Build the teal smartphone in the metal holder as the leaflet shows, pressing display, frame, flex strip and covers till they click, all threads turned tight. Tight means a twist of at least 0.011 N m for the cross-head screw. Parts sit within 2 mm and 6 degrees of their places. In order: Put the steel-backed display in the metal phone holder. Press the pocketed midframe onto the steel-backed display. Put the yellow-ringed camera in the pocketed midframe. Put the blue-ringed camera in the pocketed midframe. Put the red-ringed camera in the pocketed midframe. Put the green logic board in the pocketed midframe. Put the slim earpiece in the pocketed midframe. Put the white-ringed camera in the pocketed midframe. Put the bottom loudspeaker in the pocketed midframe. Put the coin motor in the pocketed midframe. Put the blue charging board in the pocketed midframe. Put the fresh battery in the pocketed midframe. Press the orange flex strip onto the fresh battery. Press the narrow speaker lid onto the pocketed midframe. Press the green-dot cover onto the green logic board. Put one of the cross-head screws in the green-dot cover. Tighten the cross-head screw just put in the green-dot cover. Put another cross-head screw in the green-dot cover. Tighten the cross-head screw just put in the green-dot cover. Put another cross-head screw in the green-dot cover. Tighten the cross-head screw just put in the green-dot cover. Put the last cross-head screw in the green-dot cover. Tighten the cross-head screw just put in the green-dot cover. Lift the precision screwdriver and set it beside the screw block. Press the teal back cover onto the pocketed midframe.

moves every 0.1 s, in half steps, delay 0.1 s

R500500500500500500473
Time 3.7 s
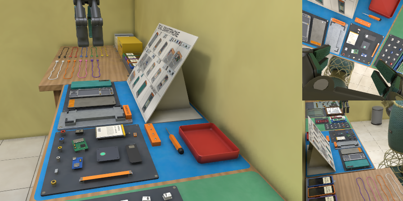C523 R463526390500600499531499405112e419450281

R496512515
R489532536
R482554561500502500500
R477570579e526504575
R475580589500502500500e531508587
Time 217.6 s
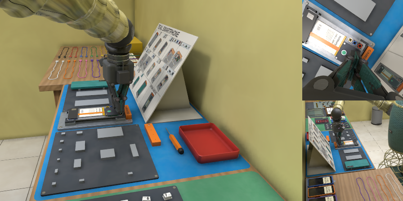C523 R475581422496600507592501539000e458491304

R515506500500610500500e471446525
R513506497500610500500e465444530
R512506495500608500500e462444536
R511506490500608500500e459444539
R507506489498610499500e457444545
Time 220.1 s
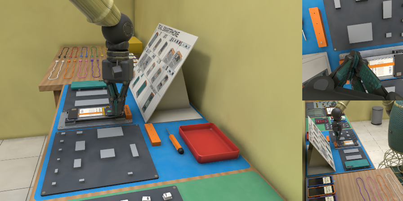C523 R475579414499600491401500510000e414449348

R517502505500382500500e559526433
R514500510500382500500e558530435
R512500511500382500500e556534434
R509502513500382500500e556542436
R506502516500382500500e558548436
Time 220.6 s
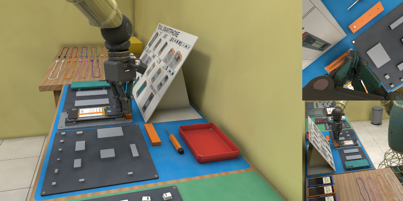C523 R480580416507600494445499416000e429456330

R502500517500384500500e557550440
R498500516500386500500e553552446
R494500515502390501500e548554450
R490502514501392502500e545556454
R489500512500392500500e544558460
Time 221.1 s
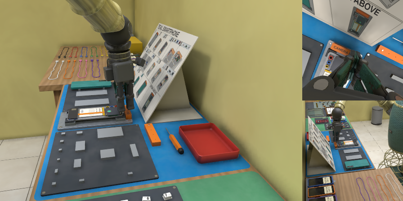C523 R480580420507600504549500413000e444470315

R487500509500392500500e541558463
R486502507500392500500e537558468
R484502504500392500500e534558472
R483502502502394501500e531556477
R484500498501394502500e528552480
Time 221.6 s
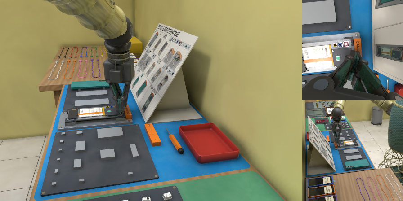C523 R476580423500600508600500497000e455485306

R485500494500392500500e525550484
R486502492500394500500e522546487
R487502488500396500500e519542490
R491500487500396500500e517540492
R493500486500394500500e516538496
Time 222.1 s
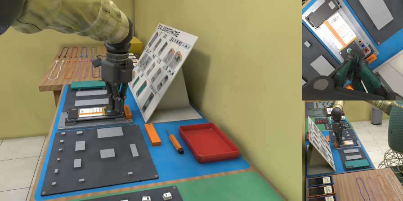C523 R473580421493600504557501582000e461498301

R497504489499412502500e511530497
R499510496499454502500
R499512502500508500500
R501510511500560500500e495484503
R503510513500592500500e491476504
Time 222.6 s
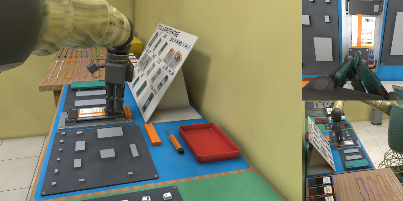C523 R472580419491600500506501600000e463504301

R507510514500604500500e488470507
R509508513499606502500e485466509
R510508511499606502500e482462512
R512508509500606500500e480458513
R513508505500606500500e477454517
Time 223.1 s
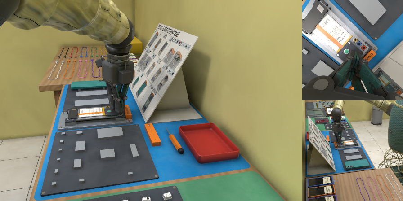C523 R474581422495600506583501556000e459495303

R514508504500608500500e474450520
R515508500500610500500e471448524
R513508497500610500500e468444529
R512508495500610500500e465444532
R510508492500612500500e461444538
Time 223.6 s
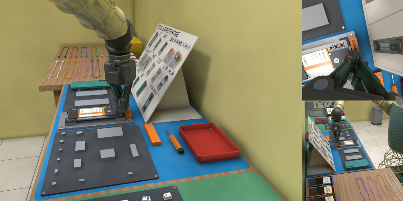C523 R478581422503600507592500461000e452481308

R509508490500612500500e458444543
R505508487500612500500e454444548
R502508486498614499500e451444553
R498506485498618499500e448446559
R496506484499620498500e445448562
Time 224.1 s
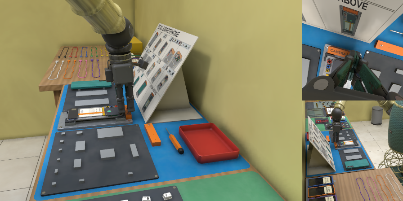C523 R481581419508600501514500401000e440466319

R491506485499622498500e444452566
R489506487500622500500e443458568
R486506490500622500500e443464570
R484506492498622499500e442468572
R483506495498622499500e442474572
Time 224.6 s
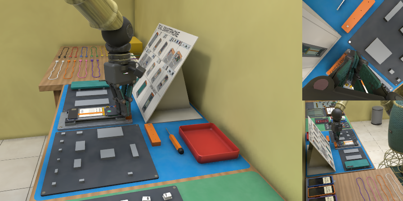C523 R478581415504600493417499445000e426454335

R482504499498618499500e445480568
R487500501498580499500
R496492501498534499500
R501492498500508500500
R501494498
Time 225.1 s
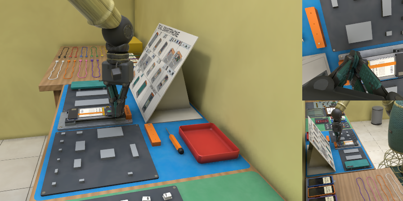C523 R475581415497600491402500522000e414449348

hold
hold
R506500500500450500500e524506473
R515500500500400500500e545516446
R518500501500384500500e554522435
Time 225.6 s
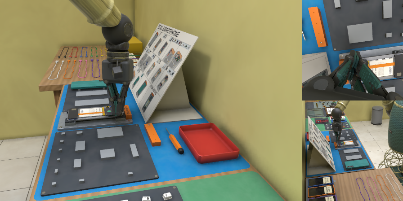C523 R475580414499600491400499508000e416449346

R515500506500384500500e556528434
R512500511500382500500e556532434
R511502513500382500500e556538436
R509502515500382500500e555544438
R504500516500382500500e555548438
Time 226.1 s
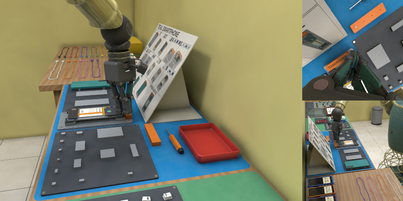C523 R480580416507600495449499414000e431458328

R502500517502384501500e554550442
R498500516502386501500e551554447
R494502515500390500500e547556452
R490502514500392500500e544558460
R489500512500392500500e541556463
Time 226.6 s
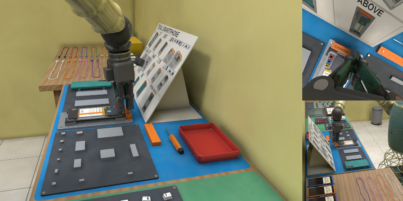C523 R480580421507600504553500415000e446472314

R487500509500392500500e538558466
R486502507502392501500e535556470
R483502502501392502500e532556473
R484500500500394500500e528552478
R485500496500394500500e527552482
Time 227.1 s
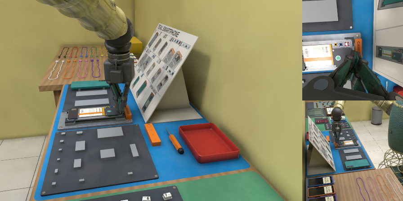C523 R476580423499600508600501500000e455487305

R485502494500392500500e524550486
R488502491500394500500e520544489
R488502491500396500500e518544492
R490500489500396500500e516538494
R493502486499396502500e514534495
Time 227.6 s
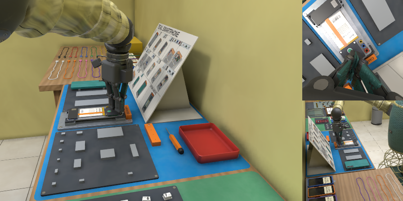C523 R473580421493600504554500584000e462500301

R497504487499420502500e511528497
R499510496500462500500
R499512504500514500500
R499510510500564500500e493482504
R502510515499594502500e490476506
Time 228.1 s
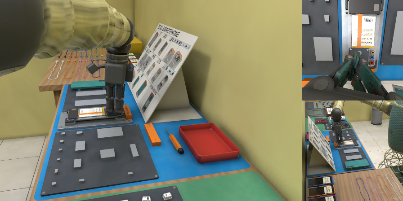C523 R472581419491600500507501600000e464505301

R505510514499604502500e488470507
R507510514500606500500e485466509
R510510511500606500500e483462510
R512508509499606502500e482460514
R513508507499608502500e479456515
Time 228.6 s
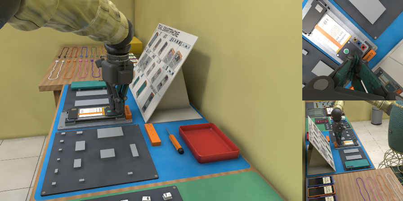C523 R474581422496600507584500555000e460495303

R514508504500610500500e477452519
R514508502500610500500e472448522
R513508497500610500500e468446527
R512508495501610498500e465444530
R510508492501610498500e462442536
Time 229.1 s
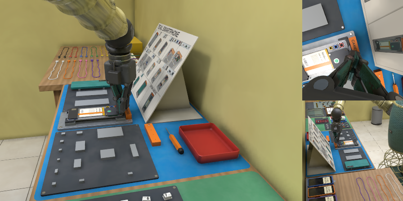C523 R478581422503600507591500459000e453482308

R509508490500612500500e458444541
R505508489500614500500e457444547
R504508486501616498500e453444552
R500508485501618498500e448446557
R496506484500620500500e445450560
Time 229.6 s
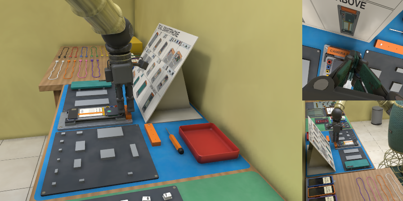C523 R480581419508600501511500401000e441467318

R491506485498620499500e444452566
R488506489498622499500e445456568
R486506490498622499500e445462570
R484506492498622499500e443468570
R483506495498622499500e443474570
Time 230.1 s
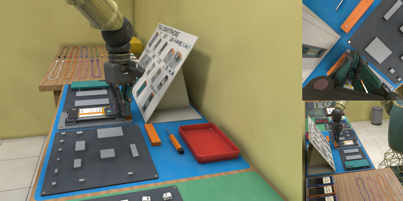C523 R478581415504600492416499446000e427455334

R482504499498616499500e446478566
R487500501498576499500e462484542
R494494500498530499500
R501492498500508500500
hold
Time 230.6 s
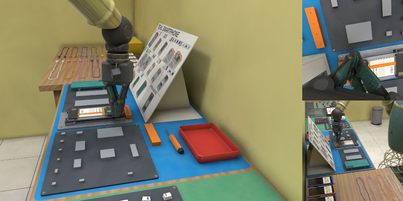C523 R475581414497600491402499522000e416450346

hold
hold
R506498500500450500500
R515498500500400500500e543516447
R518500501500384500500e556524434
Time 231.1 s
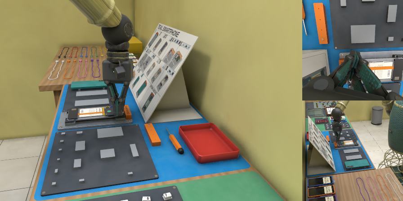C523 R476580414500600491400499497000e417450344

R517500505500382500500e556530434
R513500512500382500500e556534436
R511500513500382500500e555540438
R509502515500382500500e555544440
R504502516502382501500e554550442
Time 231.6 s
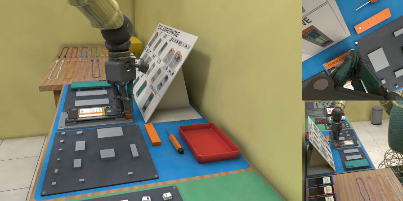C523 R480580417508600495459499409000e433459327

R500500516502384501500e551552445
R496500515500386500500e548554450
R494502515500390500500e545556456
R492502514500392500500e543558462
R489500512502392501500e541558463
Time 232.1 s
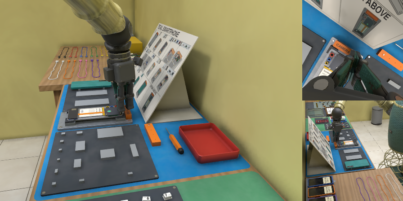C523 R479580421507600504561499421000e446473313

R485500509502392501500e538558466
R484502506500392500500e534556474
R484502504500392500500e530554479
R485502500500394500500e528552480
R485500496500396500500e525550482
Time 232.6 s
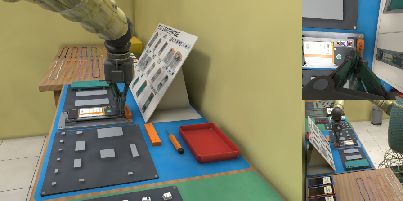C523 R476580423499600508599500511000e456488305

R485500494500396500500e521546483
R488502491499396502500e519544490
R488502489499398502500e517540492
R490500489502398501500e514536493
R493500488502396501500e514534495
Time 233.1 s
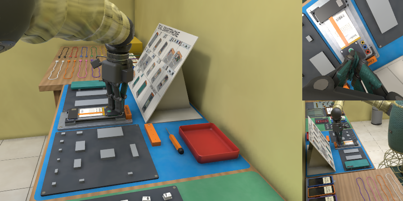C523 R472580420492600503547501588000e462500301

R495504488500416500500e511528499
R498512493500458500500e506518500
R499512502500508500500e501504502
R502508509498560499500e497488505
R505508514498592501500e490474506
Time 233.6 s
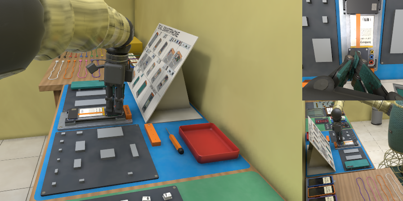C523 R472581419492600501512500599000e464506300

R507508514499604502500e488468507
R509508513500606500500e486464507
R510508511500606500500e483462508
R513508507500606500500e480458511
R513508505500606500500e479456515
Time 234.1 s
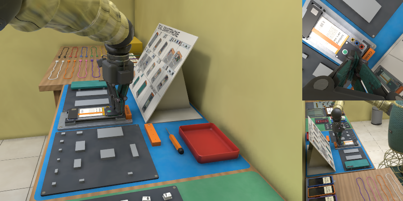C523 R474581422496600507588500548000e460497302

R514508504500606500500e477454517
R513508499500606500500e474452520
R513508497500608500500e471448524
R512508495500610500500e468446529
R510508492500612500500e465444532
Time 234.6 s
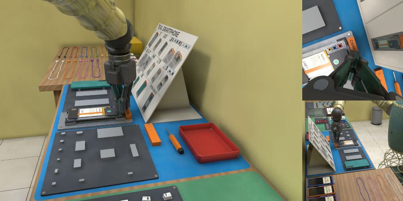C523 R478581422504600507589500454000e453484307

R509508490500612500500e461444538
R505508487500612500500e458444541
R504506486500614500500e455444546
R500506485500618500500e451444553
R496506484499620498500e448446559
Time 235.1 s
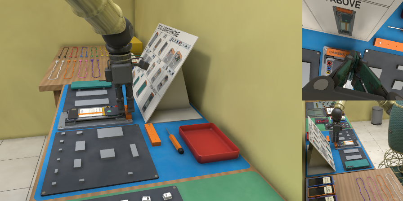C523 R481581418507600500505500400000e443469317

R491506485499622498500e447450563
R489506487498622499500e446454565
R487506488500622500500e446460566
R486506492500622500500e444464566
R483504495498622499500e443470568
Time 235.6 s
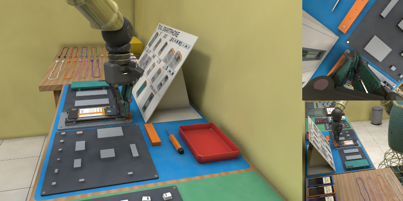C523 R478581415503600492412499452000e429456332

R482504499498620499500e445474568
R487500501498586499500e455480552
R494492500498538499500e469486531
Re482492514
R501494498
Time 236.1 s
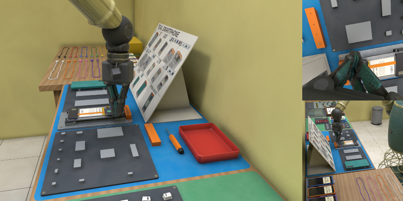C523 R475580414497600491403500522000e417450345

hold
hold
R506498500500450500500
R515498500500400500500e545516448
R518500501500384500500e556526434
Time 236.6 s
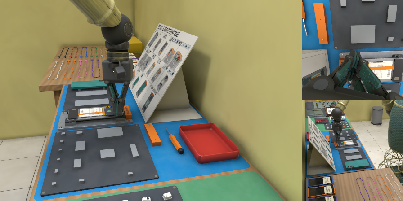C523 R476580414500600490400500497000e417450344

R517502505500382500500e556532434
R513500512500382500500e555536438
R511500513500382500500e555538438
R509502515500382500500e555544440
R504502516502382501500e554550442
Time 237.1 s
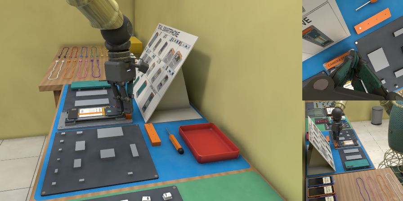C523 R480580417508600495459499409000e433459327

R500500516502384501500e551552445
R498500516500386500500e548554450
R494502515500390500500e546556456
R490502514500392500500e543556462
R489500512500392500500e538556464
